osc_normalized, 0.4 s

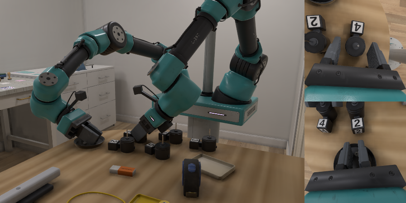R 744 -51 827, -29 80 -53, 94 34 0, 16. L 639 54 837, 7 -69 -72, -100 -9 -1, 60. Camera 1266 506 1122, -81 -54 -24, -55 83 0

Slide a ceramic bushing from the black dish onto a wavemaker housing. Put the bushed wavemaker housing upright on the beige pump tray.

[0.000, 0.001, -0.002, 0.000, 0.000, 0.000, 0.67, -0.001, -0.001, -0.011, 0.000, 0.000, 0.000, -0.28]
